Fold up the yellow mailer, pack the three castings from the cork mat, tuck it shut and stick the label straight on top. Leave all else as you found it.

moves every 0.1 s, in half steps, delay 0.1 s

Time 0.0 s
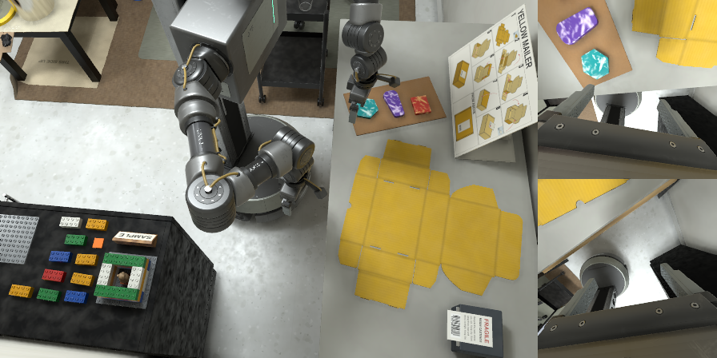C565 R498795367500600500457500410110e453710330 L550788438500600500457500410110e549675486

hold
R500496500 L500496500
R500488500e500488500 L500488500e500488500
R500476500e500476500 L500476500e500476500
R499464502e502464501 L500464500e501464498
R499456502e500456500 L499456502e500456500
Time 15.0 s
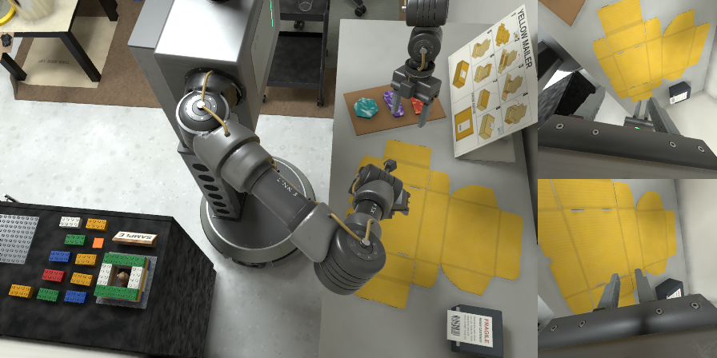C565 R569782346551586499584450478027e521689294 L575749401498592462572475435074e570648478

R512502462498504499500 L530526497479430527500e517558545
R510504461498504499495 L527528494480432529493
R510506461497504501500 L527530494480432529500
R510508461497502501500e488494490 L528532496480432529494
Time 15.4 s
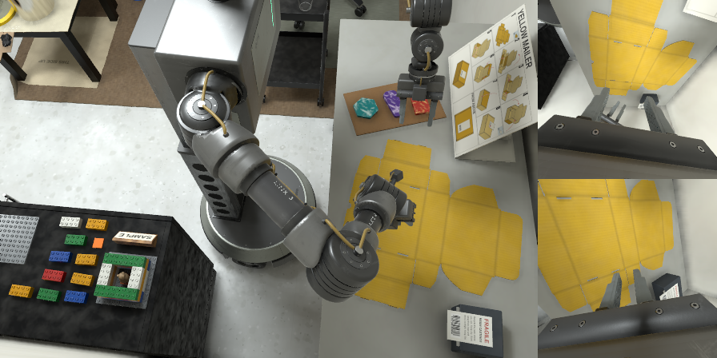C565 R572783338551586497583450477022e516688290 L582755400503585448598487486061e575663489

R511508464496502501500 L532532499480432531500
R511510464496502501495 L532532499480432531494
R510514463497504501500 L530534499482434532500
R510516463497504501500 L528536498483434533494
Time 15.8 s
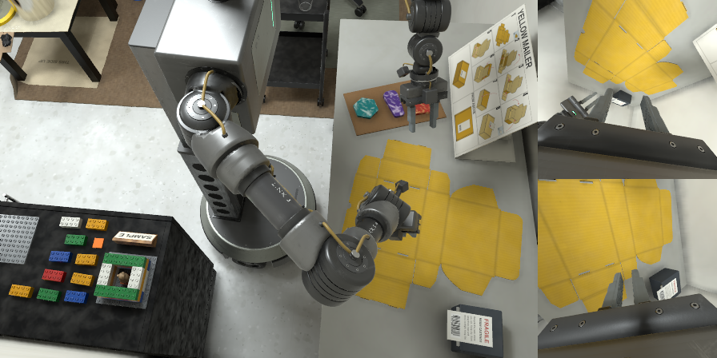C565 R574785330550586494583450477017e514688288 L588762399511580441594511532049e576677496

R510516463497504501500 L528538496483432534500
R510518463496502501492 L528540498483432534494e497554510
R509518465495502503500 L531542501483434534500
R508520467497504503500 L531540501483434534493
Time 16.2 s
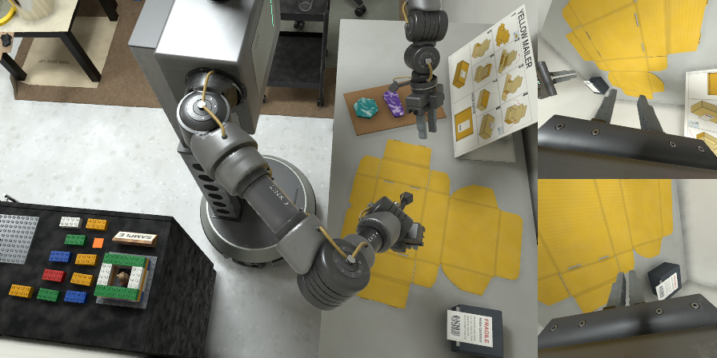C565 R576789323549587490583450476007e513690287 L594770399521577439564536567037e575688497

R510520468497504501500 L529542501483432534500
R508522467497502501500 L529546503483432533494
R508522467495502503500 L527548502483432533500
R508522467495504503492e508502507 L529548503483434533494
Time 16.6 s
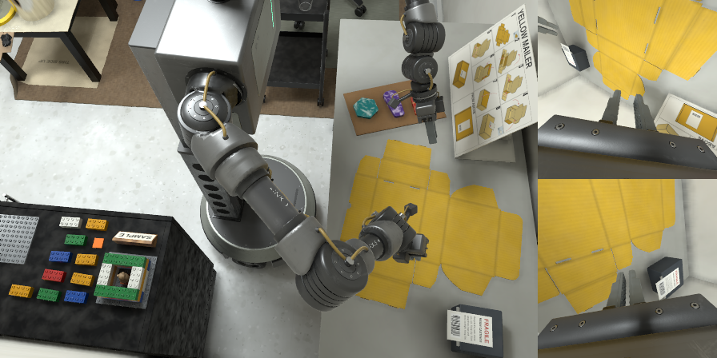C565 R578792317548587488584451476007e512691287 L599778399529576442523553581024e574698497

R508522469e505506506 L529548503485432533500
R508522469497502501500 L530550505485432533482
R507524471497502503500 L529550503487432529500
R508524469495504503500 L528554505487430527500
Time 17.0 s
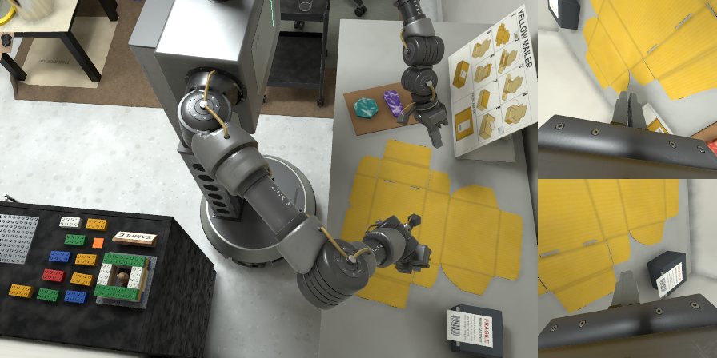C565 R579797311546588485584452475000e513693288 L605788400537578450472561574000e571708494

R507526471495504503500 L527552502487430527500
R508526469495502503500 L527554507487430527500e480546456
R510524469497502503500 L525554506487430527500e478542449
R507522471497502503500e497526503 L523552505488432524500e476538449
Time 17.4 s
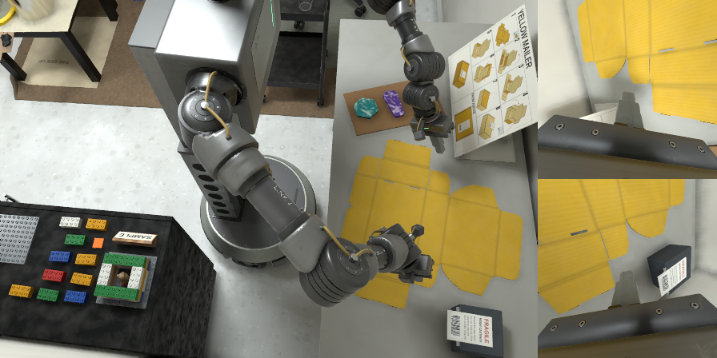C565 R581802305544588482585453475000e514696289 L611799401543582463430557544000e567719486

R504516482e492522499 L514532502493456517500
hold
R500498500 L500498500500498500500
hold
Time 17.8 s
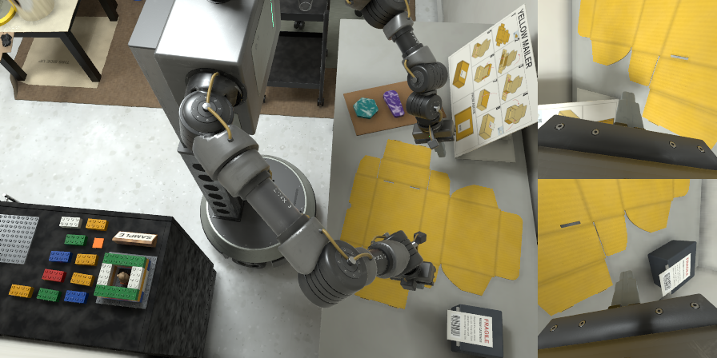C565 R582805301543588480585454475000e514700290 L613805401543585470416550522000e564724479

L499500502
hold
R500508500 L500506500499500497500
R502544501 L498540499491500489500
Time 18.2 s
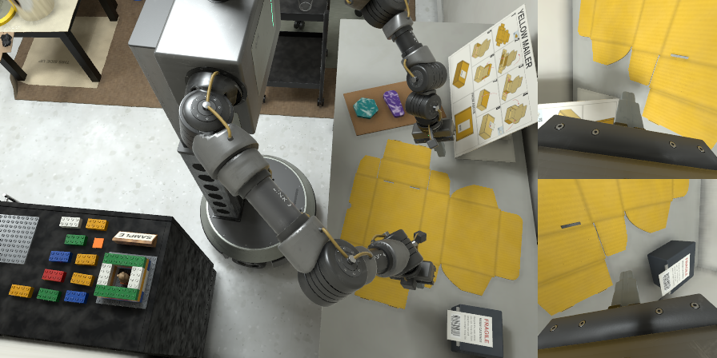C565 R582805302543588480585453475000e514700290 L613805401544585470417551522000e564724479

R503580505 L497578503485498481500
R502592507 L494592505486498483500
R501576504498498499500 L497576501493500489500
R499554502 L498552499497500495500
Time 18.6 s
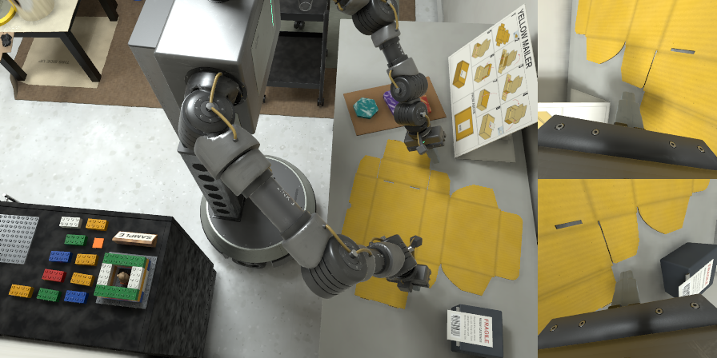C565 R583819302542588480585454475000e515709295 L613819402552578465422560517000e558733481

R496534501 L494534500499500497500
R479514506500498500500e498504499 L472516504496498501500
R458504514497494501500 L442508511496496505500
R445504516495492503500 L419506516503496518500e501504538
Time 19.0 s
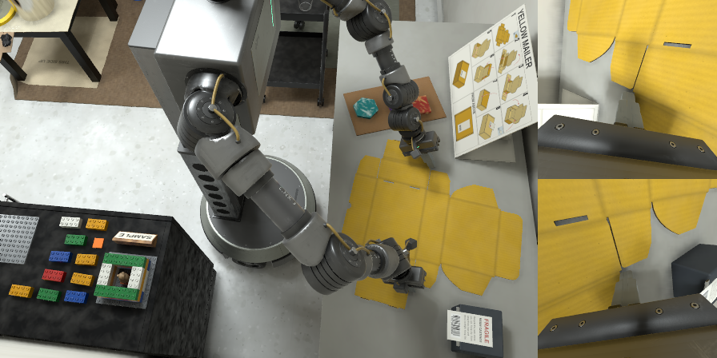C565 R580825303543588480585453477000e516714298 L610824402553576463422561515000e555738479

R440504517494492505500e474502477 L413508517509496530500
R441506513496492505500e466506475 L415508517513494533500
R444506512496492505500 L417508516508494528500
R442506511496492505500 L417506516503494518500
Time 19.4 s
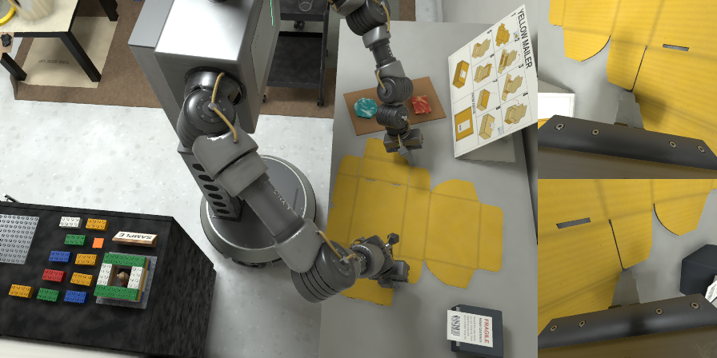C565 R570825306543588479587453483000e511713293 L594825405541586470413547515000e555738485

R441506513494492505500 L419504516499494510500
R441504515494492505500 L417504518496494507500
R443504514494492505500 L419504516494494506500
R448504511496494505500e469510484 L422504515494496506500
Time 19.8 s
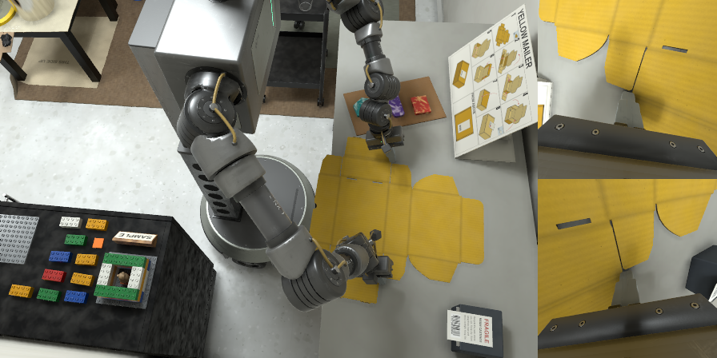C565 R559825309543588478588454489000e506713289 L578825409537588470410541510000e552742491

R456504507e469510484 L424504514496496507500
R463504505499498504500 L436504511496498507500
R465504504 L450504507
R467504504499498504500 L456504505499500504500e493506510
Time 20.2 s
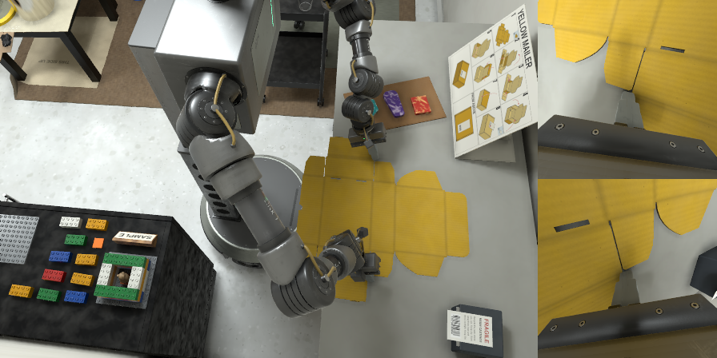C565 R551825310542588478589455492000e500715286 L565825411535588467408539506000e547746498

R470504503 L458504506499500504500
R479504502 L474504504
hold
R494504500
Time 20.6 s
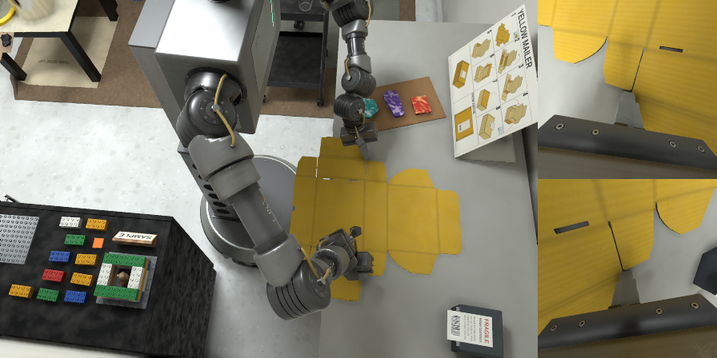C565 R547825311542588478589455493000e498715285 L559825412534588467408538506000e546747500

hold
hold
R498482499499500502500 L490480497499500502500
R501464504501500503514 L477460493496500501500
R505462531510498507500 L445452481490502499500
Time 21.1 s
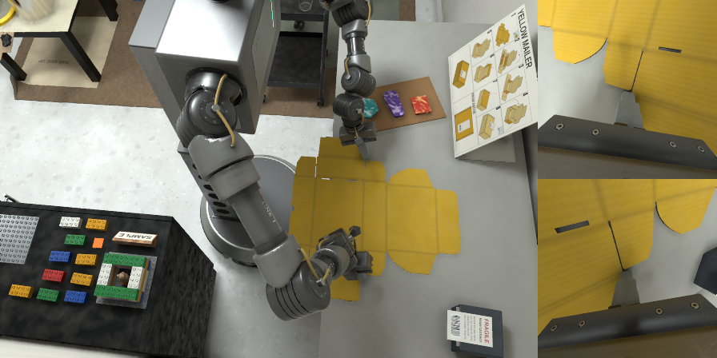C565 R546823311541588478590456493000e498714284 L558823411533588466407537506000e546747501

R504478562522496515530 L408466471484502497500e486512504
R501492589531496520500 L387474464482502496500e488512490
R503496597536496524521 L382474461480502496500e501504471
R501500597536494524500 L388474463482502496500e515494446
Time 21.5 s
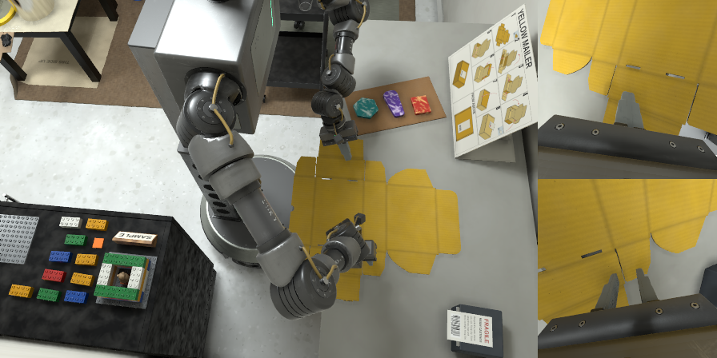C565 R547819324532594493594467489037e500711285 L539815406534583457408539503000e544749501

R500500592535494522522 L395478467482502496500
R500500594535494522500e532504525 L396490465484502497500
R500498601538494525518e537508530 L392508462484502497500e484500350
R499504596536494524500e533516534 L394524458482502496500e432538376
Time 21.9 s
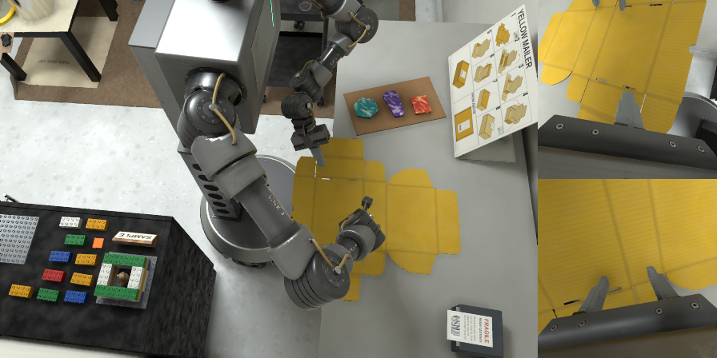C565 R547819343517597518598485487073e507712289 L517812398535577447409541500000e547747484

R498512587533496521500e527524536 L392532457482502496500e389572427
R498520560521498513500 L390534457482502496500e364588474
R499524529511498506500 L390536455482500496500e352584504
R500524506 L419546449484500497500e373566517
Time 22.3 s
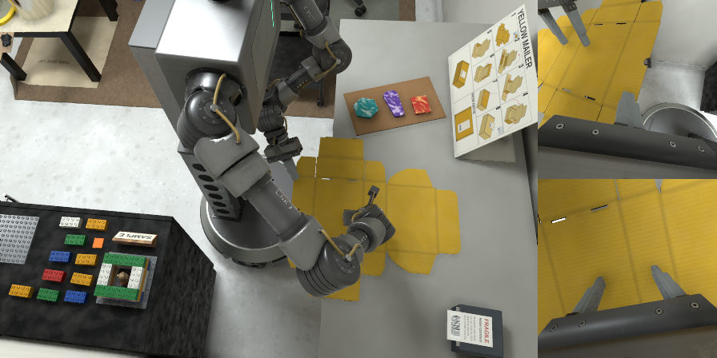C565 R547822358505593537599500488080e513716296 L496818390535570437410543497000e529758468

R500520500 L457556442488500498500e402544519
R499518497 L502570434e428528517
R503514499 L531576428e441516500
R503516499 L533564448e463508492
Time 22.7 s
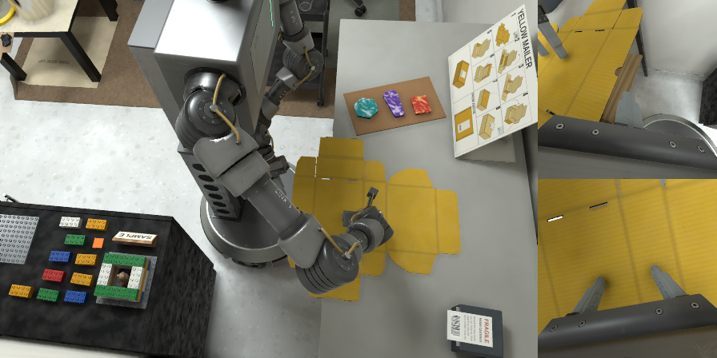C565 R547825358504592538599500488080e513718298 L489830377536564433411544494000e507768470

L520534477
hold
hold
hold
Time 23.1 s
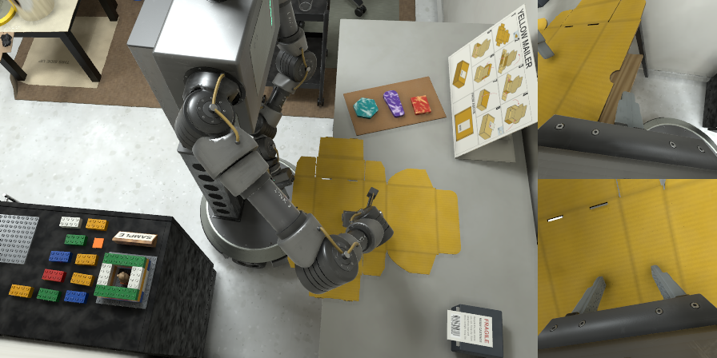C565 R547825358504592538599500488080e513718298 L492836372536565433410544494000e502769469

hold
hold
L504502499
L506502500
hold
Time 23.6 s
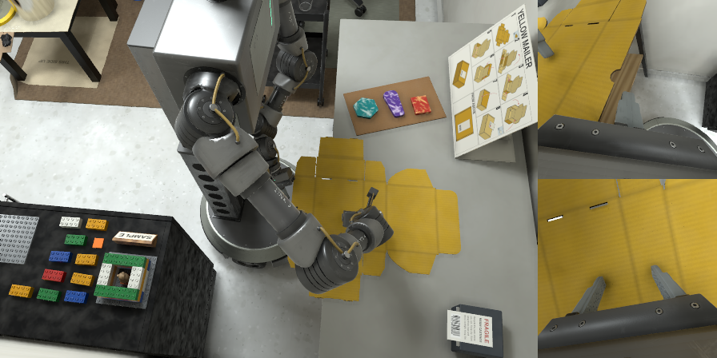C565 R547825358504592538599500488080e513718298 L492836372536565433410544494000e503769469

hold
hold
L509478497
L518456497501502504500
L522438496502502507500
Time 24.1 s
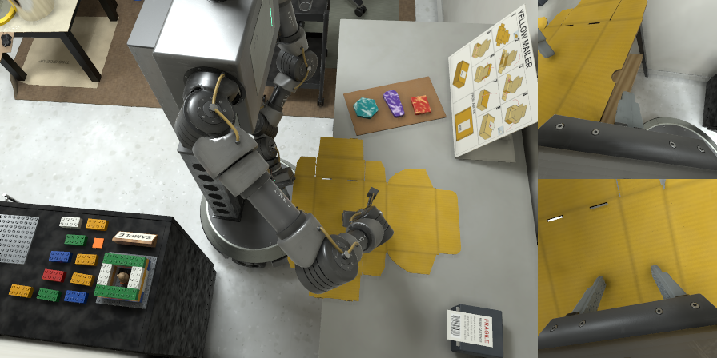C565 R547825358504592538599500488080e513718298 L493835372536565433410544494000e504769469

L524432497503502509500
L533430494505502510500e558484516
L547434492505504512500e561480519
L560446490505504512500
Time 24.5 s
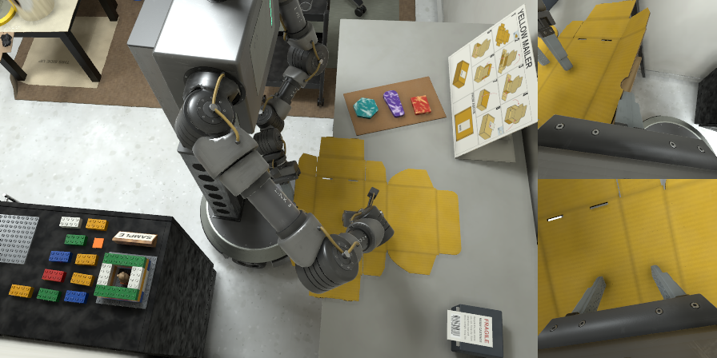C565 R547825358504592538599500488080e513718298 L496822372531568434408538497000e513766473

L569458488505504512500
L577470489506504514500
L579484489506506514500
L573498489506504514500
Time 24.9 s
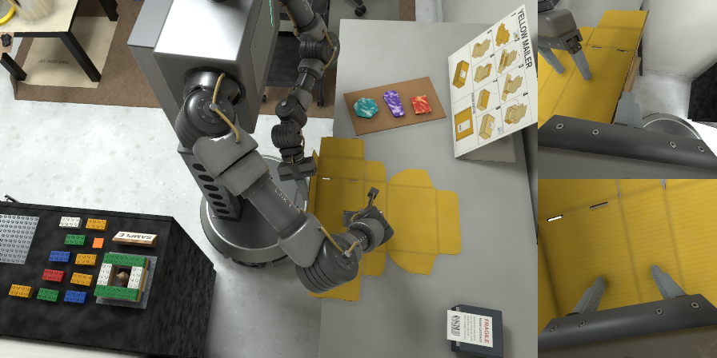C565 R547825358504592538599500488080e513718298 L508813371523573436405530501000e521764478

L561508492505504512500
L542508494
L518504497
L472492502496496492500e502500501
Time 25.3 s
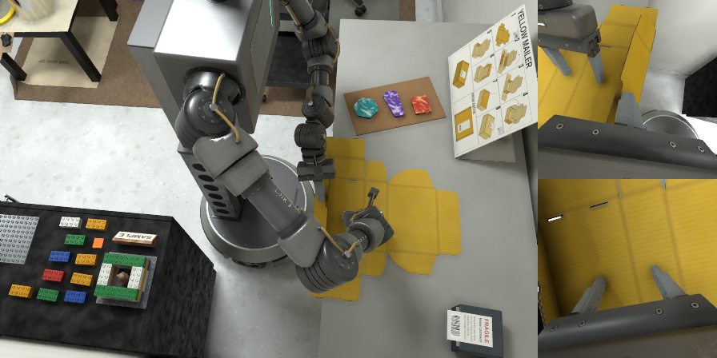C565 R547825358505592538599500488080e513718298 L519813369514577437403522505000e522764480

L434478509494494486500e501500498
L416466528494496486500
L424462547495496490500
L448476578491502495500
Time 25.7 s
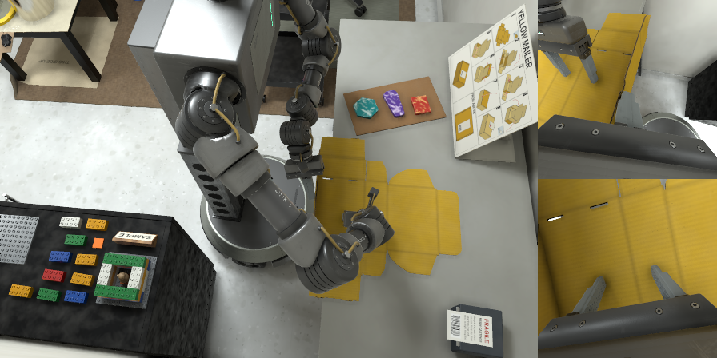C565 R547825358505592538599500488080e513718298 L508809371521573435404529502000e523763480

L474498601488506498500e533486567
L490516618486510498500e524486602
L494524620484510499500e499492630
L496532618485510500500e480490643
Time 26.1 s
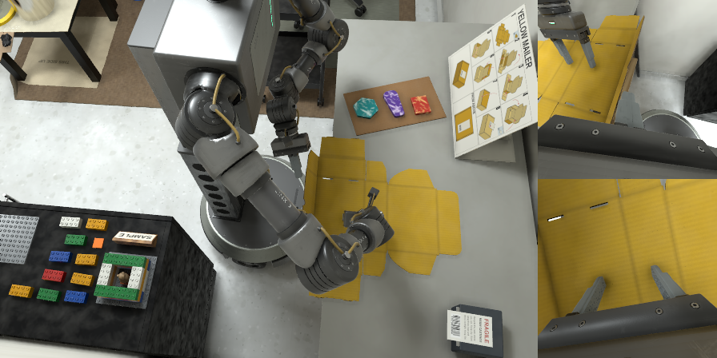C565 R547825358504592538599500488080e513718298 L501806390521568429405532502000e528761492

L499538615489508501500e479482634
L504552600494504500500e471480612
L507564578e472486577
L506550546
